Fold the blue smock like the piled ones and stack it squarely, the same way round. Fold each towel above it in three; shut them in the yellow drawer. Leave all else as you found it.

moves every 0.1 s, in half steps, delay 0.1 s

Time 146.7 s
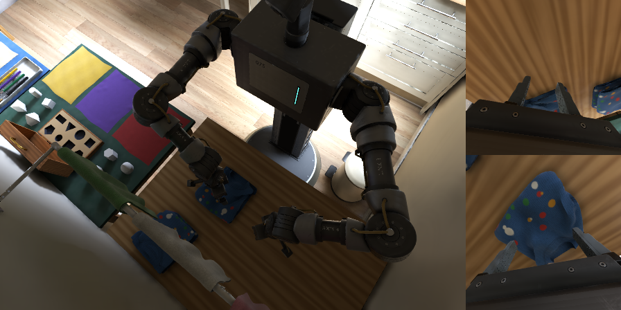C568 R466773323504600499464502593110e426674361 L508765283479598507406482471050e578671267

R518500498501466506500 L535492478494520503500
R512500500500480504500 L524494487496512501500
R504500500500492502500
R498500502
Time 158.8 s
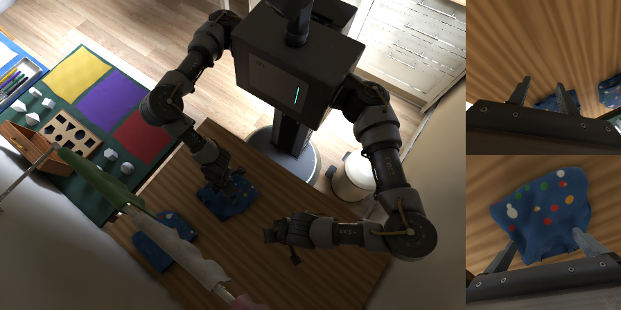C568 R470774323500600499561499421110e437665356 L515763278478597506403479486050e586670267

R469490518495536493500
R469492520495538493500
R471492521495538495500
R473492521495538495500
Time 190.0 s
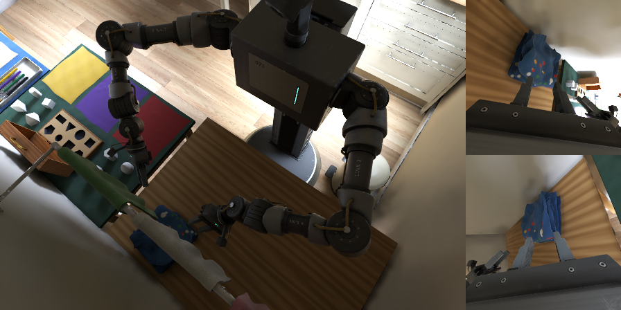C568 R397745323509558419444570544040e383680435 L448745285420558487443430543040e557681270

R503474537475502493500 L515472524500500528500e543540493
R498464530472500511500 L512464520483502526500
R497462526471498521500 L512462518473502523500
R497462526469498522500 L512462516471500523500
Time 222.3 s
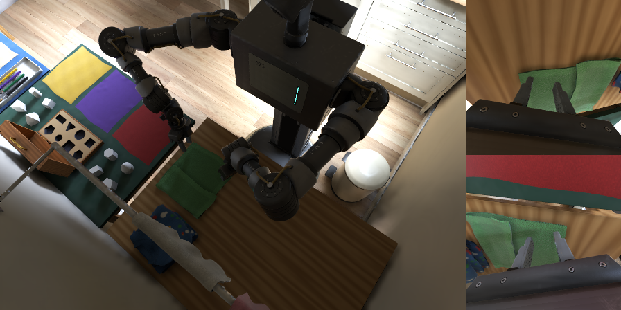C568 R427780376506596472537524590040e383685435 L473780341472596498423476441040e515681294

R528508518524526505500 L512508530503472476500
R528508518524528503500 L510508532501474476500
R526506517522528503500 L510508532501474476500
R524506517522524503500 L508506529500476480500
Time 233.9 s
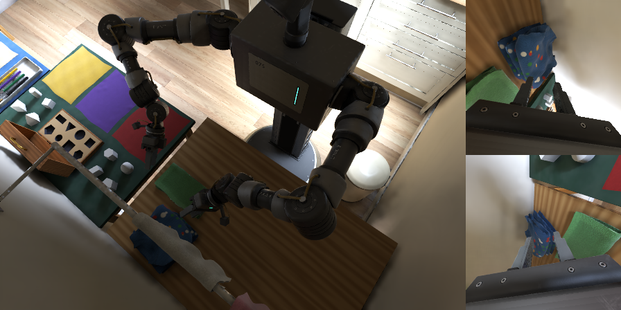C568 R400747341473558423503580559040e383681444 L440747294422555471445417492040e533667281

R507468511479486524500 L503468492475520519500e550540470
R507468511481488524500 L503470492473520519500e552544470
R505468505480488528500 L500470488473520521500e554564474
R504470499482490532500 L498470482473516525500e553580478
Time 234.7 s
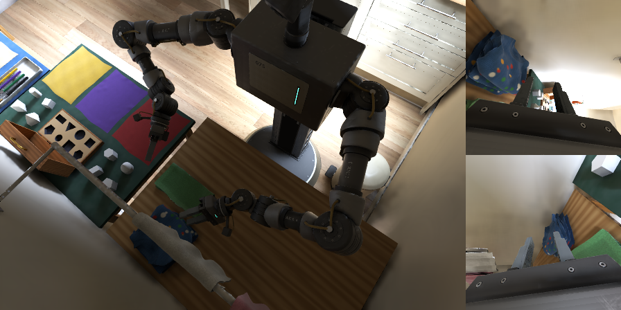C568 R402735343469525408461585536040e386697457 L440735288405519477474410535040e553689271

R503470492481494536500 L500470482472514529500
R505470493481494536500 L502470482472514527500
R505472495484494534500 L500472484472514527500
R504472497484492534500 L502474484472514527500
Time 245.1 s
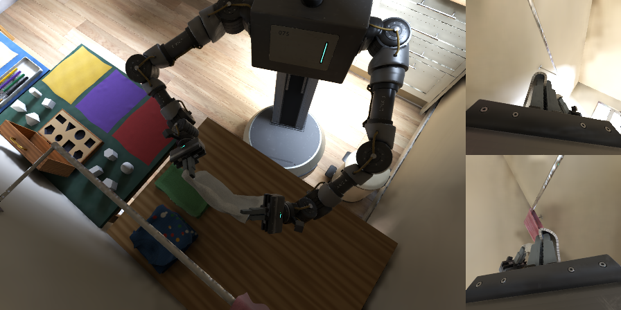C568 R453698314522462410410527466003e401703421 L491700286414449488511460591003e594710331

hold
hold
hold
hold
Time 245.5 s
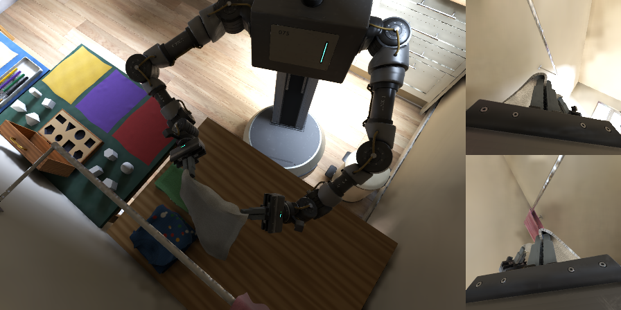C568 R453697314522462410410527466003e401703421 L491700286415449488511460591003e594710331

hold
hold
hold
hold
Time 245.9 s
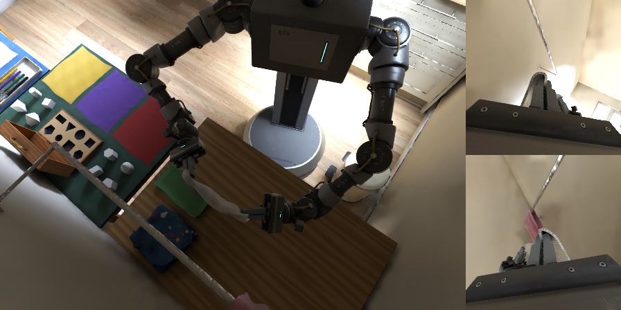C568 R453697314522462410410527466003e401703421 L491700286415449488511460591003e594710331

hold
hold
hold
hold
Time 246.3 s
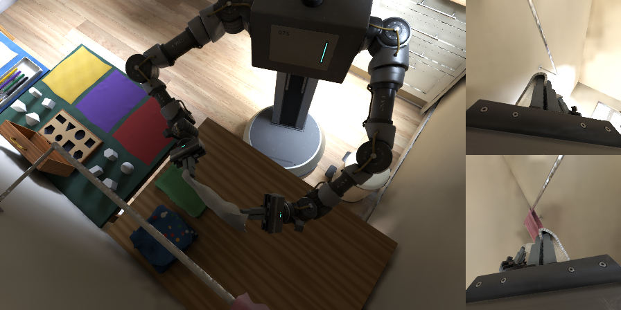C568 R453698314522462410410527466003e401703421 L491700286415449488511460591003e594710331

hold
hold
hold
R503492504511500491500 L504488502511500491500
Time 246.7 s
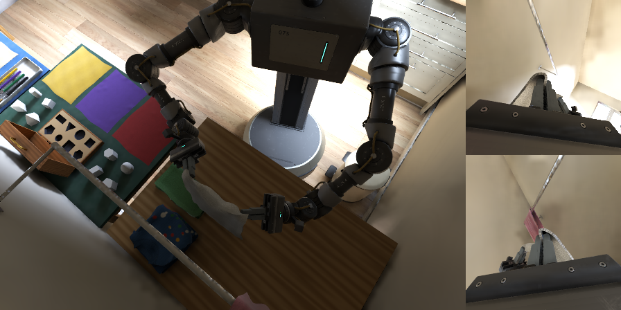C568 R453698314522462410410527466003e401703421 L491700286415449488511460591003e594710331

R507484509522500483500 L510478503522500483500
R510476513529500477500 L515470506529500477500
R514478516529500477500 L515474508529500475500
R510478515529500477500 L513474508529500475500
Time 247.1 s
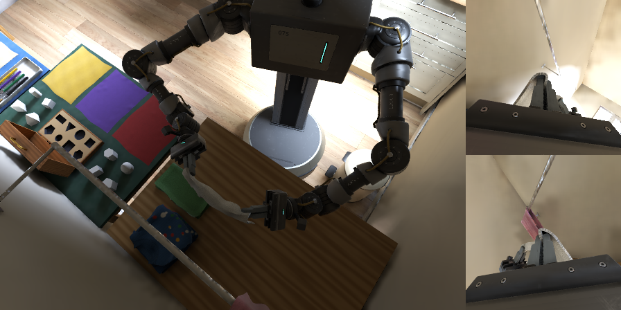C568 R453696315519469407412537470003e399699423 L492697286411457484508451587003e604700327

R508480513529500477500 L511476507529500475500
R508480513531500478500 L511476507529500477500
R512480514531498478500e491464511 L515476508529502477500e540416501
R516484516531498478500e490430515 L519482512529502475500
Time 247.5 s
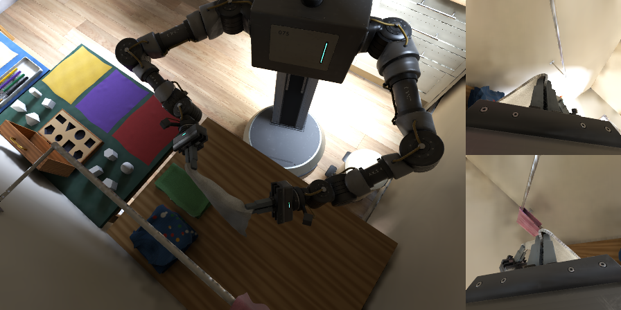C568 R456691318515488402421558481003e396690427 L495691288405479476497432573003e615684325

R520492519531500476500e495418505 L520488517531500476500
R520496519531500476500e500414504 L522496517531500476500
R524496517531500476500 L522492517531500476500
R522496519533500476500 L522496519530500473500
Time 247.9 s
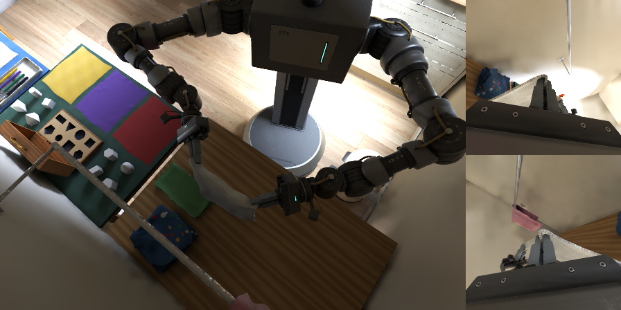C568 R459689321515506401432573494003e395676429 L499689291404499474485419557003e623669326

R524496521533500476500 L522494521532500474500
R522496521533500476500 L524494519531500476500e514432518
R524498519533500476500 L524496519531500476500
R524496519533500476500 L524496519529500475500
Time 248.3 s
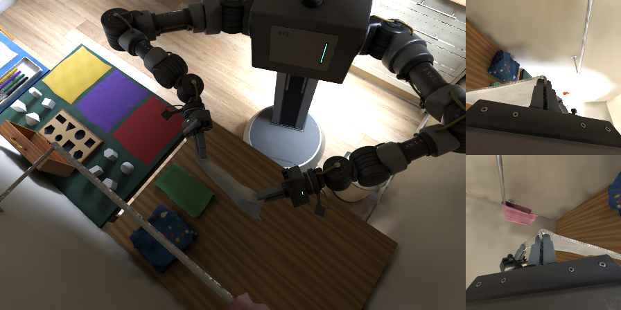C568 R464688325518524405445583510003e397661428 L503688295405521476471412538003e627656329

R522498519533502476500 L524496521531500476500
R524494521531502476500 L524492521531500476500
R526494521531500476500 L524492521532502474500
R525494523531500476500 L525494523532500474500
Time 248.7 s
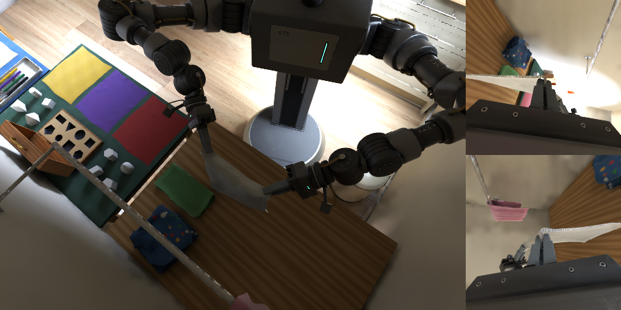C568 R468687329522539411457586527003e401650427 L507687298410539482458412522003e629646333

R522494521531500478500e514464502 L524494521529500475500
R514494514520500484500 L516496514518500484500
R507498505
hold
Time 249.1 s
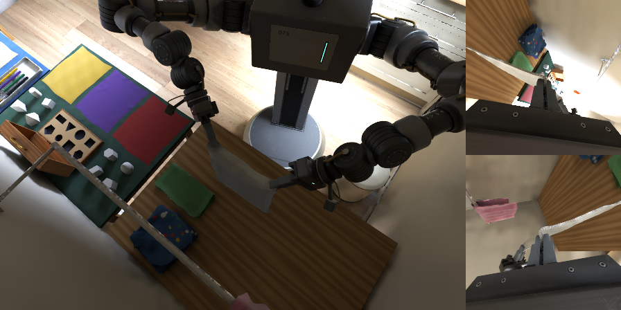C568 R473686333530553421472584546003e404643427 L512685303418556492443418504003e627639336

hold
hold
hold
hold
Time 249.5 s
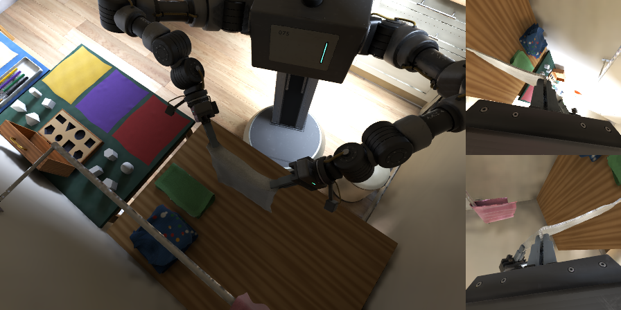C568 R473686333531554421472584546003e404644427 L513686302418557492443418503003e627638336

hold
R502500498 L502500500 B500500499
R504500497 L504500499 B500500497
R507500495500498500500 L508500497502498500500 B500500493
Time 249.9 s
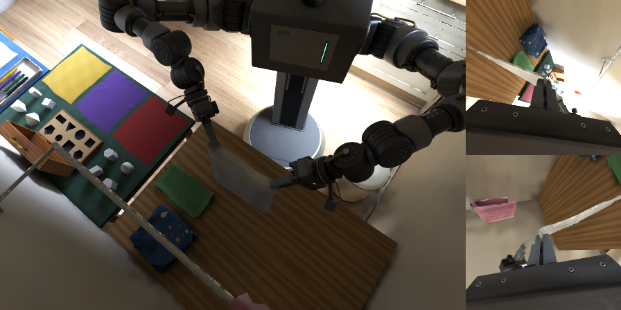C568 R473686333531553421472584546003e404644427 L513686303418557492443418504003e627639336

R509498495 L510500497 B500500489
R511498495500498500500 L512500498500496500500 B500500485
R515500492500496500500 L517498496 B500500482
R520500488 L525498495500496500500 B500500480
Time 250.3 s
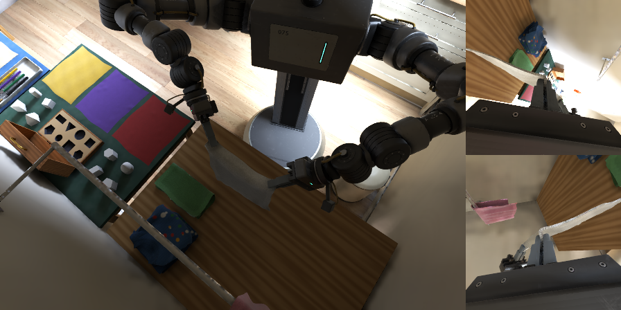C568 R472686334529553421472584547003e404643429 L511686303418557494443418504003e626639334

R526500483500494500500 L533500492500494500500e527494509 B500500478
R531498480500492500500 L540500489500492500500 B500500477
R533500478500492500500 L542498487500492500500 B500500476
R533500478500492498500 L544500487500492498500 B500500478
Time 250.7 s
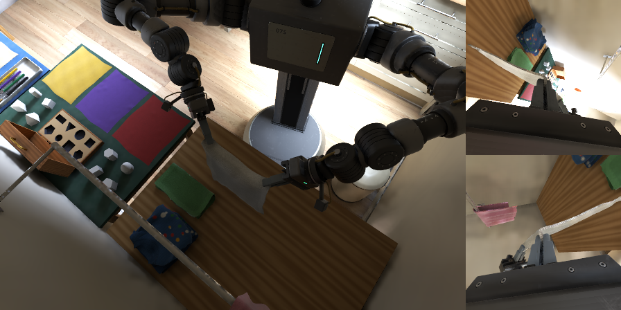C568 R469686336528554420473584547003e404643433 L507686304418556495443418505003e624638331

R535500476500492498500 L546500488500492498500 B500500478
R535498474500492500500 L546500488500492500500 B500500480
R535500476500492500500e518490468 L544500487500492500500 B500500482
R533500478500492500500 L540500489500492500500 B500500485
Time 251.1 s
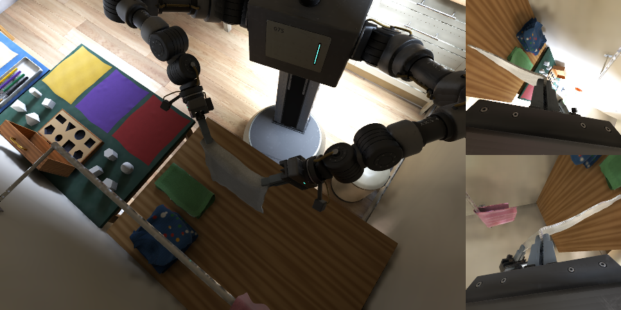C568 R468686336528554420474584547003e406642436 L507686304418557496443418505003e624639328

R531498482500492500500 L537498491500492500500 B500500488
R524500485500494500500 L531498492500494500500 B500500492
R520500486500496500500 L525500493500496500500 B500500496
R518500488500496500500 L521500493500496500500e517496506
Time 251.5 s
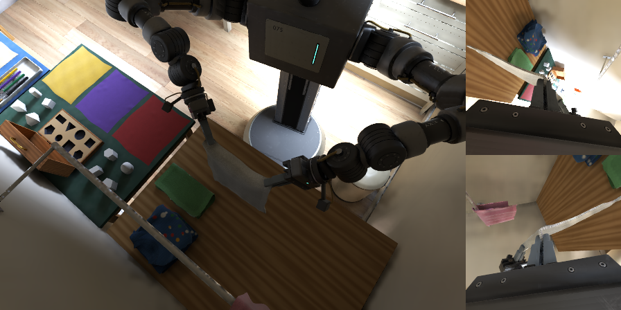C568 R470686335529554421473584547003e408641436 L509686304418557495443418505003e627640327

R515498492 L517500494
R511498495 L512500498500498498500
R506500497 L508500499500498498500
hold
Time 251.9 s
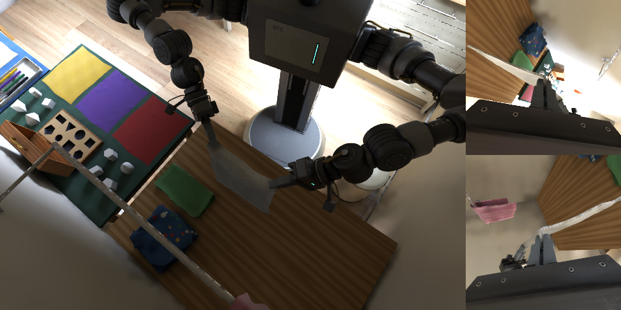C568 R473686333530554421472584547003e409641433 L512686303418557493443418504003e629639328

hold
L500500500
hold
hold
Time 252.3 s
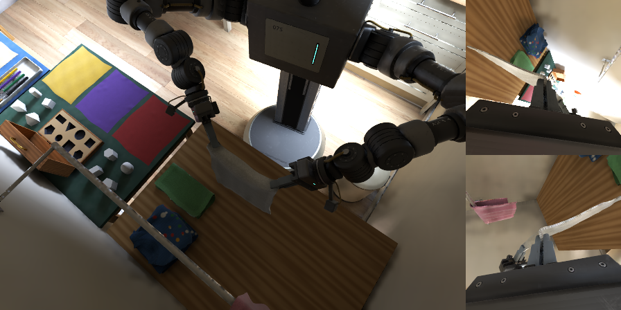C568 R473686333530554421472584547003e409641432 L513686302418557493442418503003e630639328

hold
hold
hold
hold
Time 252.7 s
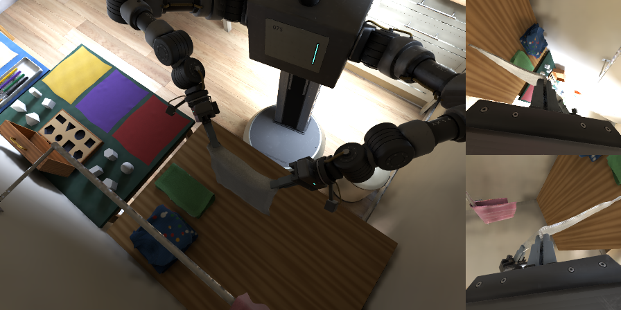C568 R473686333530554421472584547003e409641432 L513686302418557493443418503003e630639328

hold
hold
hold
hold
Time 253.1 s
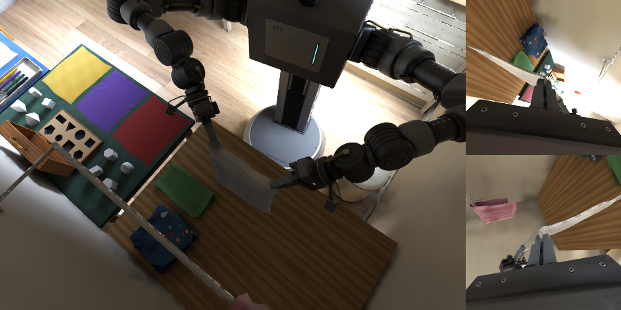C568 R473686333530554421472584547003e409641432 L513686302418557493443418503003e630639328

hold
hold
hold
hold
hold
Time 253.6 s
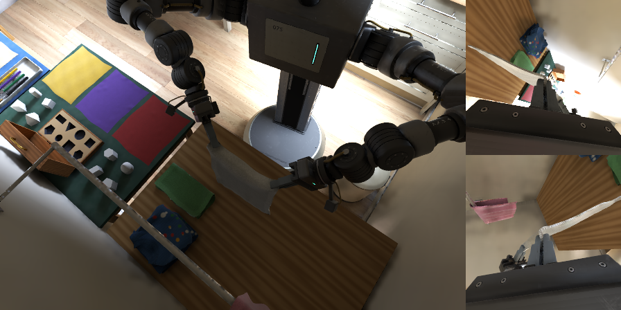C568 R473686333530554421472584547003e409641432 L513686302418557493443418503003e630639328

hold
hold
R522500519509500493500 L524500519509500493500
R546500538518500486500 L546500538518500486500
R560498550522500483500 L560498550522500483500
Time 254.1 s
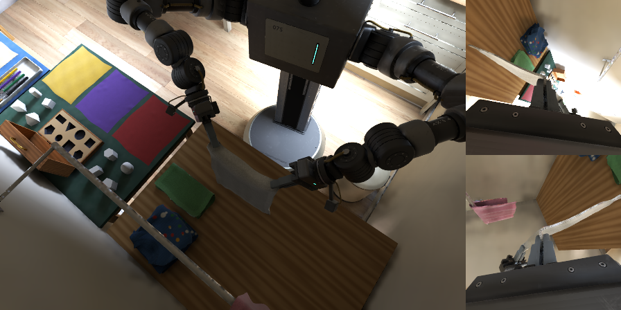C568 R474686334531555422474584548003e410640432 L514686303419558494441419502003e631639328

R560498550522498483500 L562498550522500483500
R559500548522498483500e517476496 L558500550523500481500e532484522
R557502547524498483500 L555502547525500481500e530484522
R557500547524500483500 L555502547525500481500e528486522
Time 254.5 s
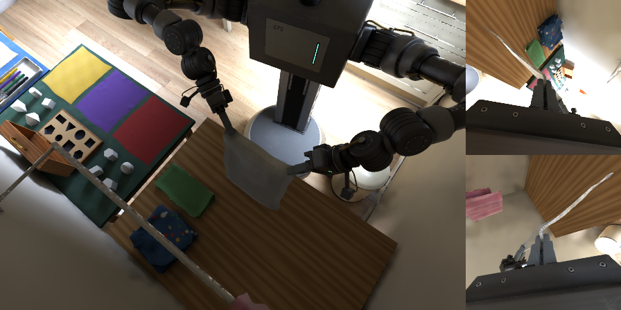C568 R487686344539562431483578560003e412636432 L526686313426568503432427489003e638637333

R556500549522500483500 L559500548522500483500
R551500545518500486500 L551502547518500486500
R539502539513498490500 L541502541513500490500
R532504536511498491500 L532504536511500489500
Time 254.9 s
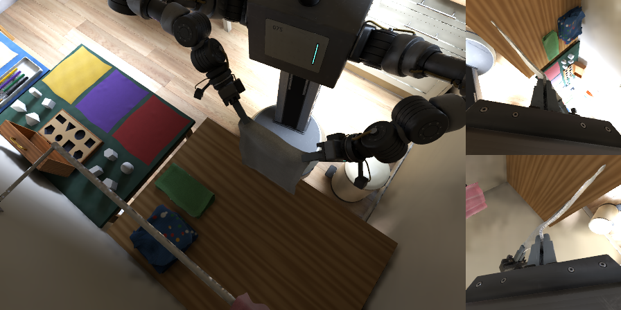C568 R497686353546567441491569572003e415632431 L537686323434574514425437479003e644635337

R532504536511500491500 L532504536511500489500
R532504536511500491500 L532504536511502491500
R532504536511500491500 L532504536511502493500
R527504530509500493500e504492500 L525506527509500493500e513498510
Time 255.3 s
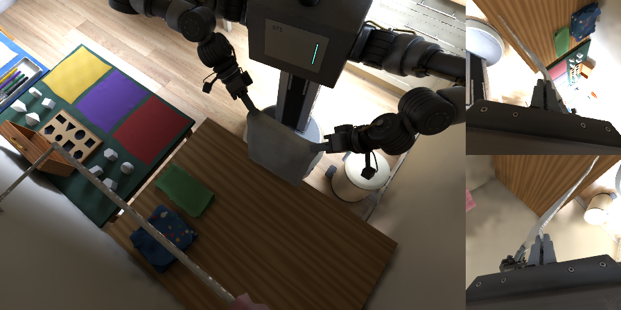C568 R503687360549568446495565576003e416631430 L543687329439577519421443475003e648636339

R518506518507500495500e504494500 L516508518507500495500
R508508513505500495500 L510508513505500495500
R506508513505500495500 L508508513505500495500
R508508513504500497500 L508508513505500495500
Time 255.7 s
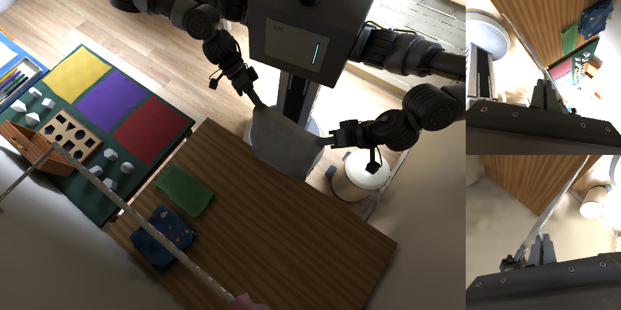C568 R508688365553569450498560580003e417630430 L548688335442578524419448472003e651636340

R511508511506500497500 L508508513506500497500
R507504507 L507504509
R504502502
R500500502
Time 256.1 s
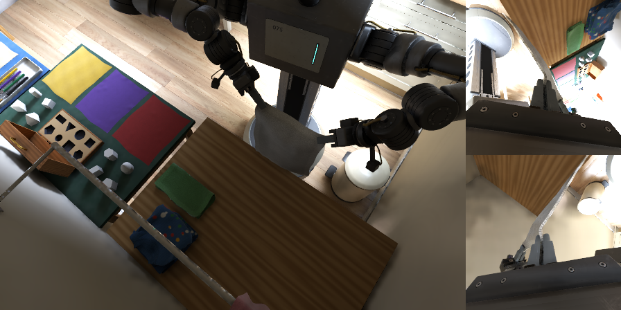C568 R510690368554569452499557582003e417631429 L549690337444578527418451470003e651637340

hold
L500500500
hold
hold
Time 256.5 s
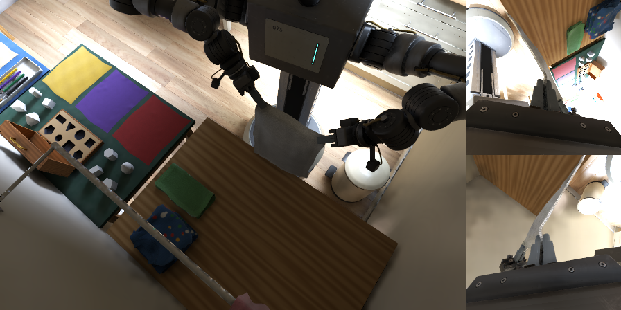C568 R510690368555569452499557582003e417631429 L549690337444578527418451470003e651637340

hold
L500500500
L500500500
hold
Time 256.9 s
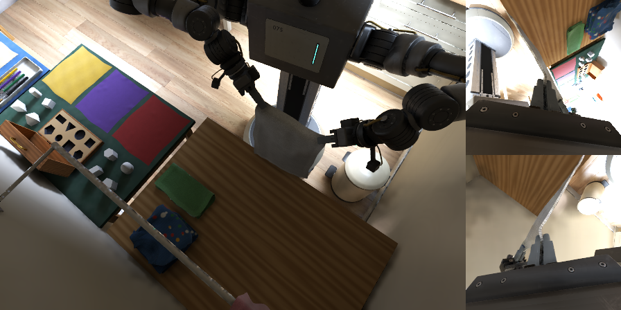C568 R510690368554569452499557582003e417631429 L549690337444578527418451470003e652637340

R500500500
hold
hold
hold
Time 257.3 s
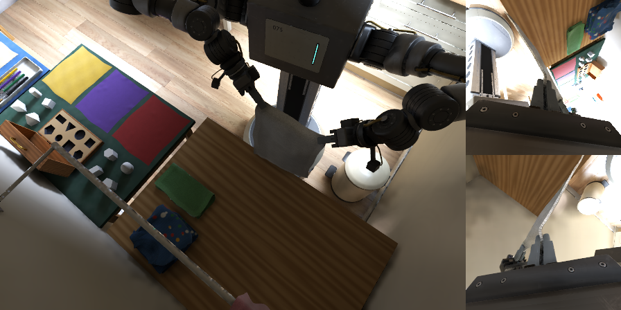C568 R510690368554569452499557582003e417631429 L550690337444578526418451470003e652637340

hold
hold
hold
hold
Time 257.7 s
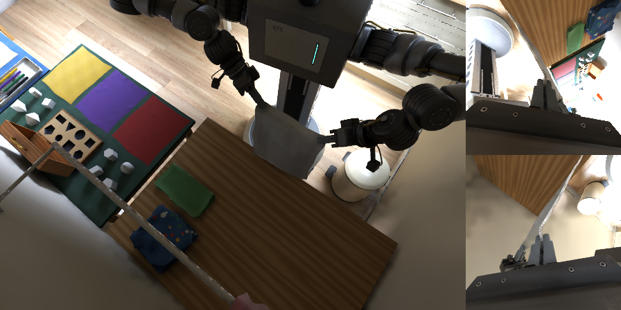C568 R510690368554569452499557582003e417631429 L549690337444578526418451470003e652637340

hold
hold
hold
hold
hold
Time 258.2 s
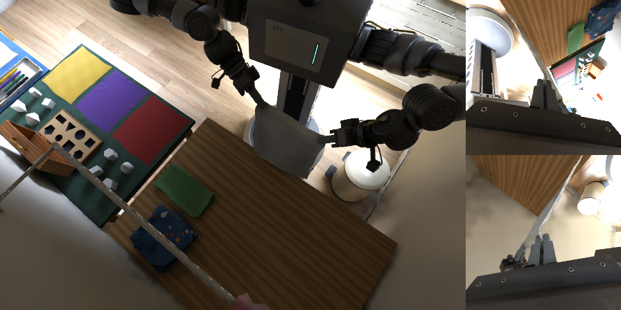C568 R510690368555569452499557582003e417631429 L549690337444578526418451470003e652637340

R497510496 L499512496
R493522491 L495522491
R492530487 L492528487
R490530485 L488530484
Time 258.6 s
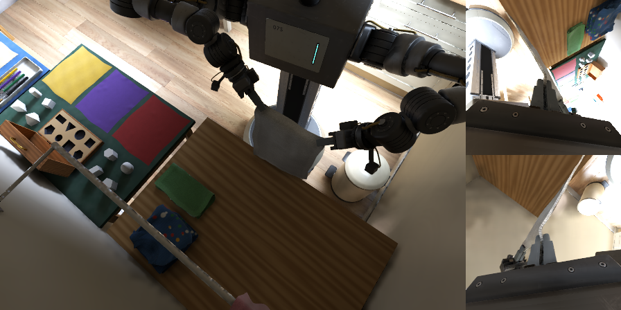C568 R509692367554569452499557582003e417633428 L549692336444578527418451470003e651638339

R483538476498500502500 L481538475498500500500
R474544465 L474544467496500501500e470504478
R469550460496500503500 L469550458496500503500
R465552457 L467552456496500503500
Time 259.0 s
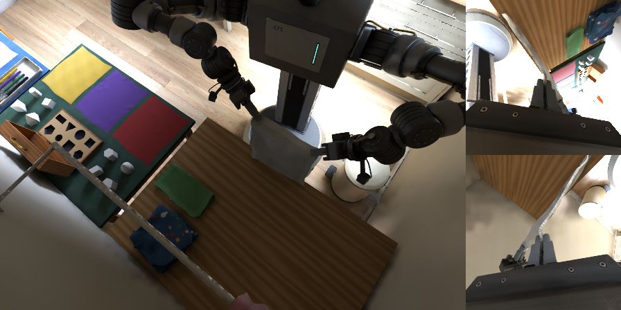C568 R506699362554569452499558581003e414639425 L546699332444578526418451471003e647640336

R465552455496500503500e488544486 L468550454
R466548453e489540489 L466548453496498501500
R464546453496500501500e491540489 L466548453496498501500e462534467
R464546453498500502500 L464546453496500503500
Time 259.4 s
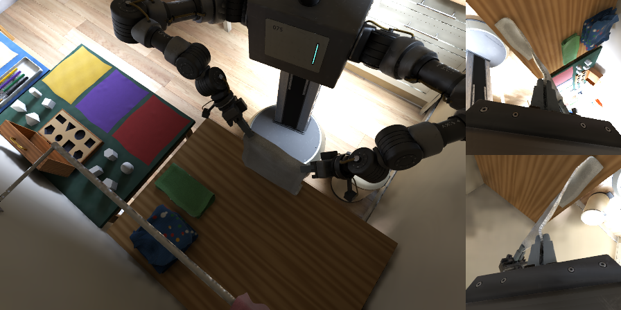C568 R499710353553569450497560580003e412649422 L539710322443578524419449472003e639643330

R464546453498500502500 L466548453
R464548451498502504500 L464548451498500502500
R464548453496502503500 L464546453496498503500
R466546453 L464546453
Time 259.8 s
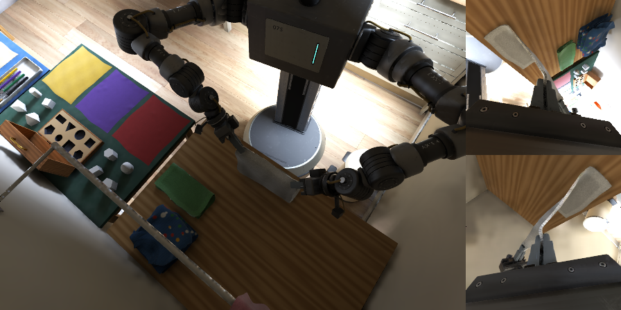C568 R491720342551569449496562579003e410657419 L531721311441578523420447473003e630650324

R465548455496500501500 L466546453496498503500
R464546453 L466546453
R462548453498500502500e504530486 L464548453496500501500
R464546453498500504500e506526485 L464548451496500501500
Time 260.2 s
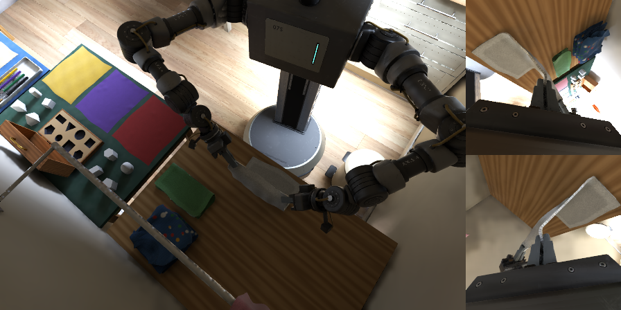C568 R484730332551568447495563577003e410666416 L523730302440577521421445474003e621656319

R464546453496500503500e508528483 L464546453496500503500
R466546453 L466546453
R466548453496502501500 L466546453498500504500
R465544455496502503500 L467544456498498502500
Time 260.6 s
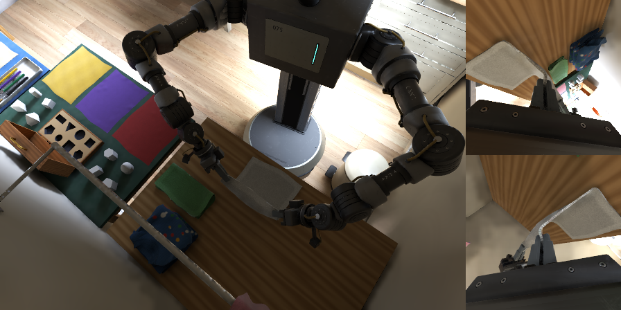C568 R476740322550568446494565576003e412672413 L516740292439577519421443476003e610663316

R477528471 L477530471496498501500
R491510489
L500498500
hold
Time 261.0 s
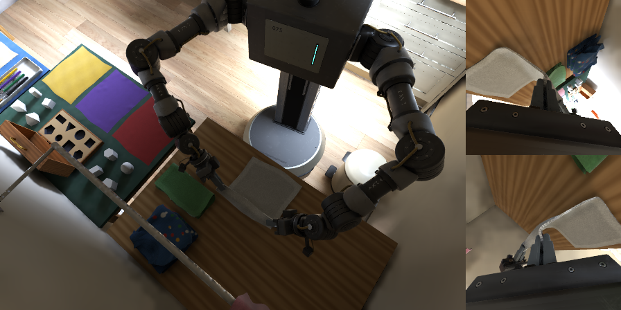C568 R472745317549568445494566575003e414676410 L512745287438576518422442476003e603668315

hold
hold
hold
R498498500 L498500500
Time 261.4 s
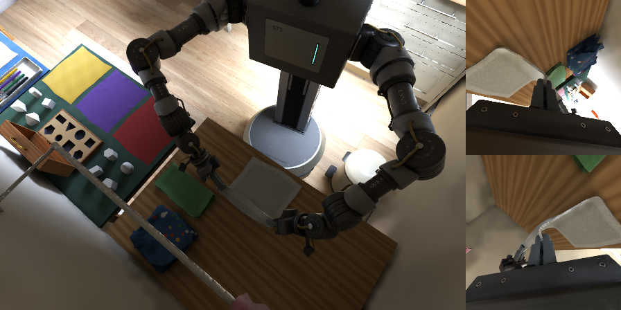C568 R473745317549568445494566575003e414676410 L512745287438576517422442476003e603668315

R498498500
hold
hold
hold
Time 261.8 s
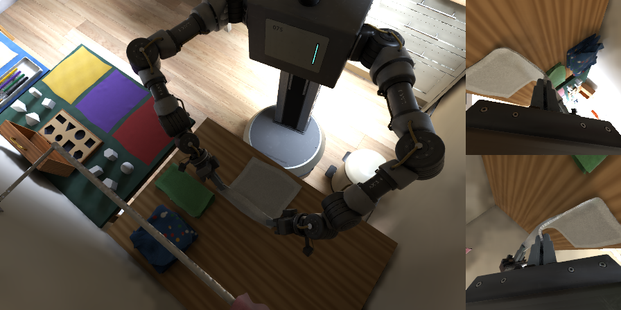C568 R472745317549568445494566575003e414676410 L512745287438576517422442476003e603668315

hold
hold
hold
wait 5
R491518491502498502500 L491518491500502500500
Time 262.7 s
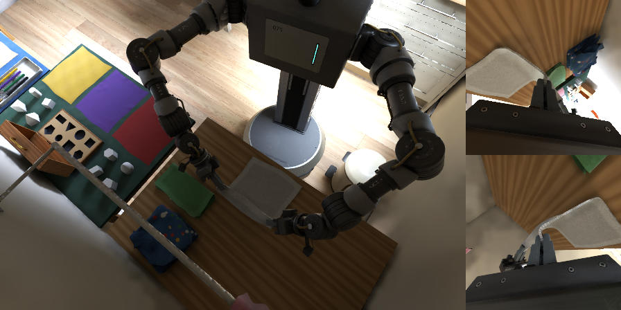C568 R472745317549568445494566575003e414676410 L512745287438576517422442476003e603668315

R482538482501498504500 L482538482498502500500
R475552475503498504500 L475552475496502498500
R475554475501498506500 L475552475
R485546488497498506500 L485546488494500501500e476526501
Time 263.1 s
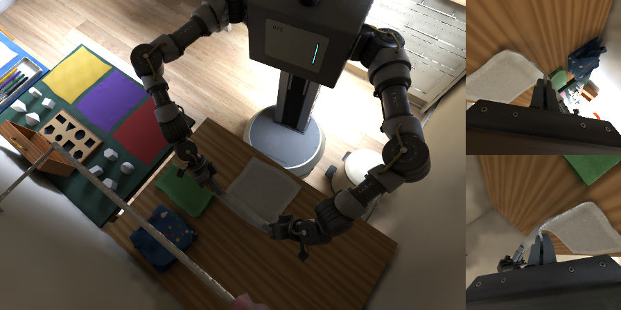C568 R469752313548570446491564576003e416680407 L508752283439577517421442478003e597673315

R498544504495500507500e504520497 L498544504491500505500
R504540513493502507500 L505540511491500507500
R506540513491500507500 L506540513491500507500
R510542519491500507500 L512542518491500507500
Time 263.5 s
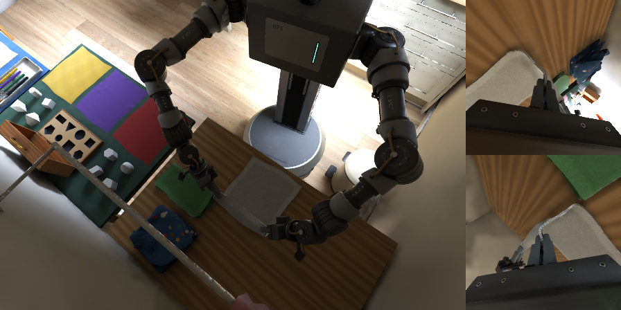C568 R468760313545570445488566574003e417684406 L507760283437576514423440481003e595678315

R515538524491500505500 L517538524491500507500
R523536529491500505500 L523536529493500507500
R526536532493500505500 L524534531493500507500
R524534531493500505500 L523534529493500505500
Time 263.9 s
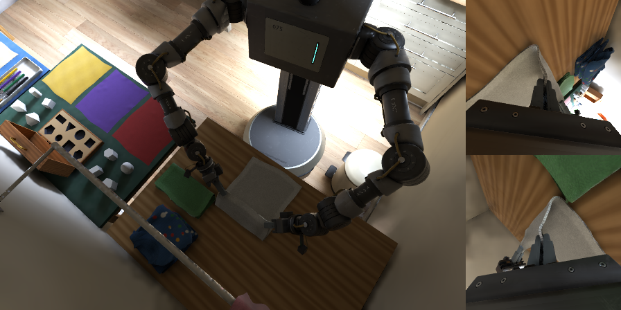C568 R471769319542568440485570569003e416690408 L511769288433574509426435484003e602683314

R523536529495500505500 L525538529496500503500e536530502
R521538529496500503500e500524504 L523536529496500503500e538536505
R523536529496500501500 L523536529e537534507
R523534529496500503500 L521532527496500503500e530526506
